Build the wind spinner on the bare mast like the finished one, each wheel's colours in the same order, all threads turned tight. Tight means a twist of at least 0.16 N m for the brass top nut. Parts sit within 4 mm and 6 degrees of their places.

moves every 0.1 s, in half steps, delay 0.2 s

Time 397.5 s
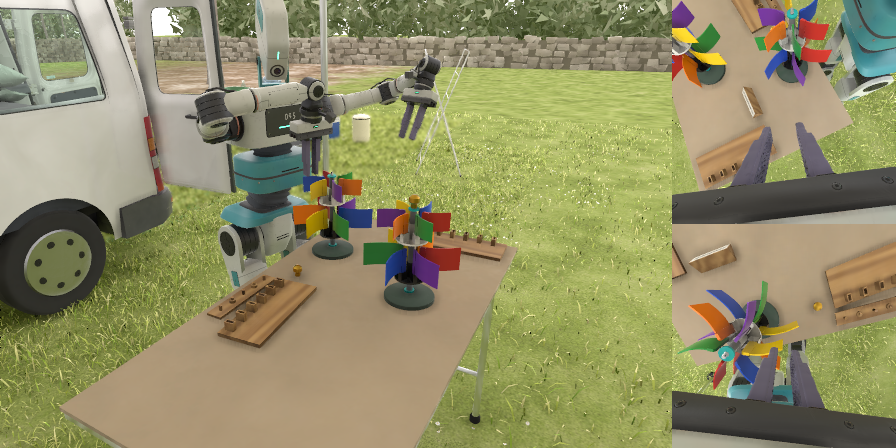C522 R473604618495599510423503437020e412545573 L560588685468591472433500574038e550558765

R472532444496464498500
R476538449496462498500
R479542457496462498500
R481548463496464498500e472522494
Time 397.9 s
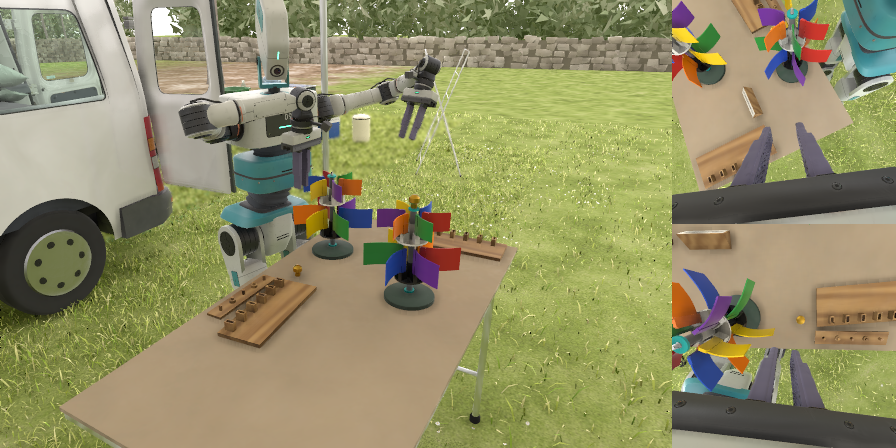C522 R466611606494600506444502417020e403552570 L560588685468591472433500574038e550558765

R486554469498464498500e472522494
R488562477498462496500
R493568484498464496500
R497574492498464496500
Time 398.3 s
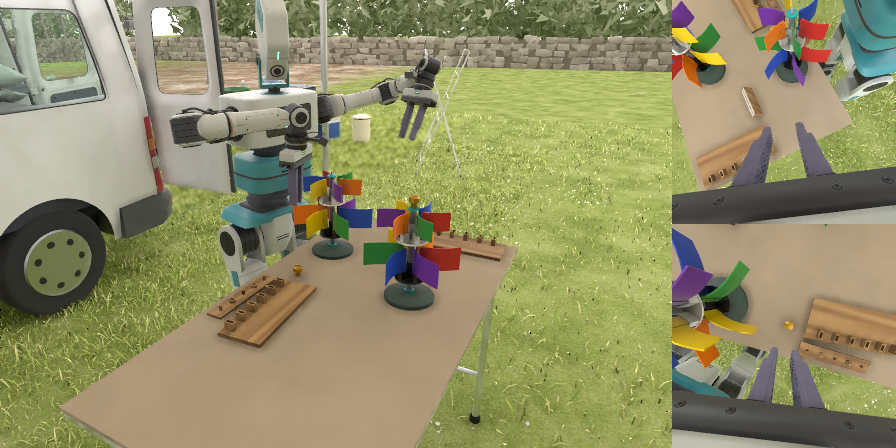C522 R463623599495600503470501405020e397558568 L560588685468591472433500574038e550558765

R500582496498464496500
R502588498500464496500
R502592500500464496500
R500598500500466494500e502540502
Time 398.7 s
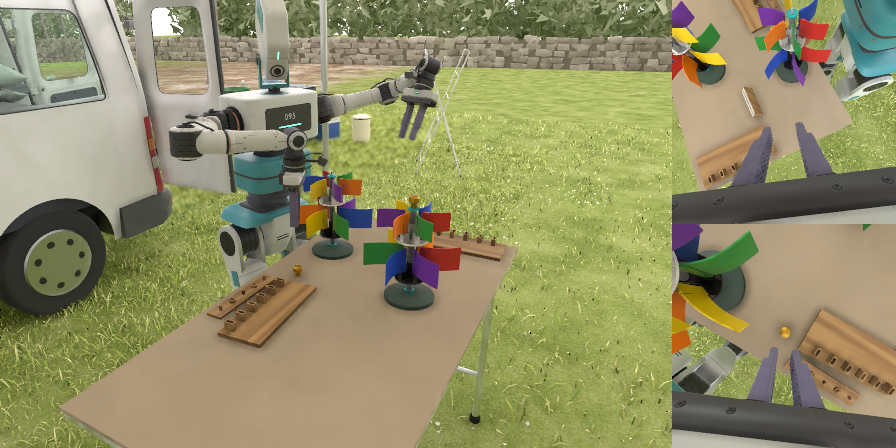C522 R463641597497600501497501400020e396566568 L560588685468591472433500574038e550558765

R500600500500470494500e502536502
R502584500498480496500
R502562500498490498500
R500532500
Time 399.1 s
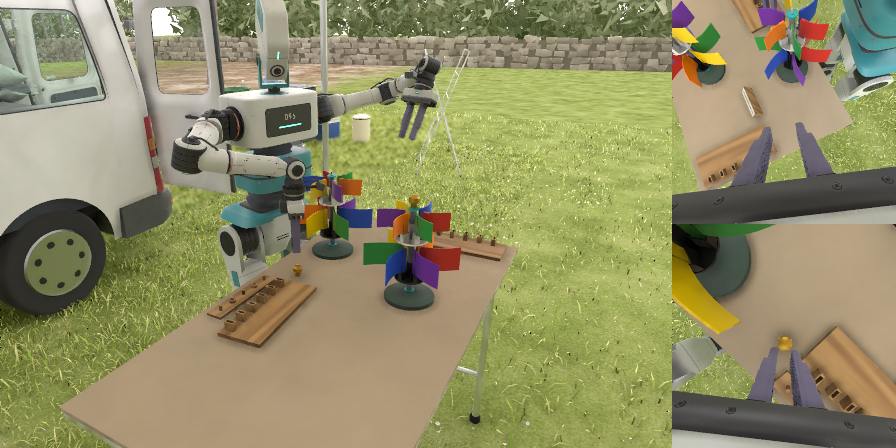C522 R463662597500600500519500402020e397575568 L560588685469591472433500574038e550558765

hold
R500500500
hold
R500500500500500500524
hold
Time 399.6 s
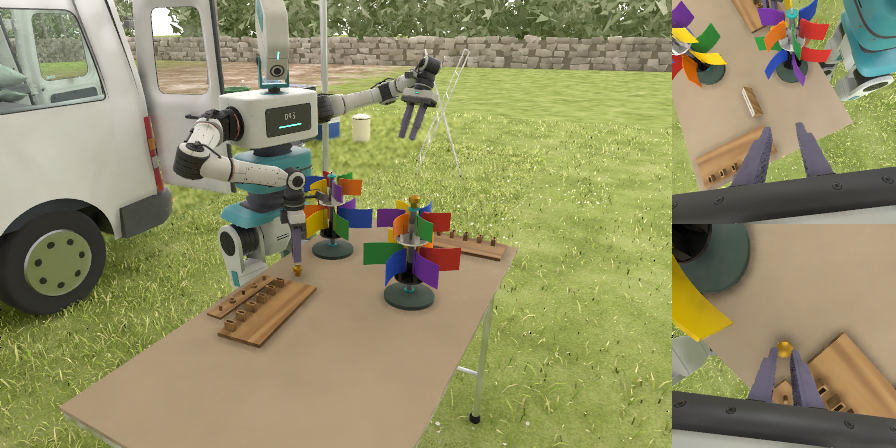C522 R463666597500600500521500402020e397577568 L560588685468591472433500574038e550558765

hold
hold
hold
hold
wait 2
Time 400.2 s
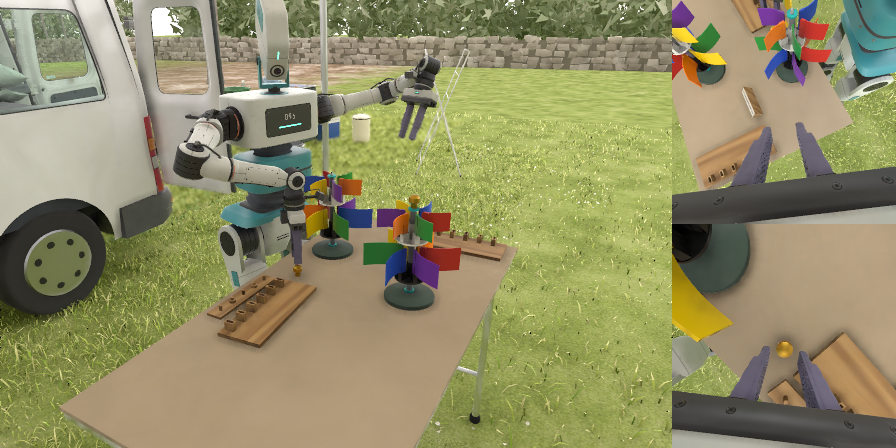C522 R463666597500600500521500402044e397577568 L560588685468591472433500574038e550558765

R500520498
R500542498502502500500
R500550500
R500544500500500500500
R500524500
